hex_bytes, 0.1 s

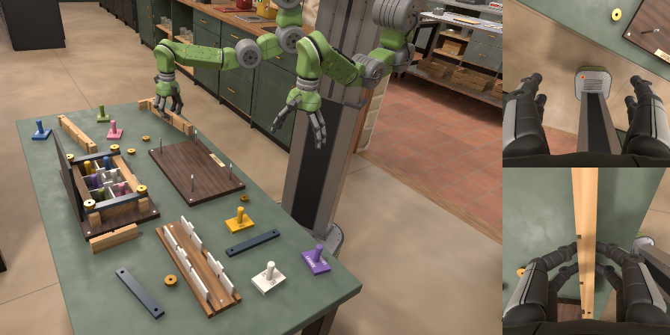R -281 646 1325, 0 100 0, 71 0 71, 18, tips 18 -16 146, 18 17 146, -18 17 146, -18 -17 146. L 184 491 936, 0 100 0, -84 0 54, 126, tips 18 74 147, 18 -74 147, -18 -74 147, -18 74 147. Base. Camera 697, 5 55 83, 100 -9 0

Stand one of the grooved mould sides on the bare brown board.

7FA800739800800800FAF800800800800800800800800800800800800800800800800800800000800800800800800800800800800800800800800800800
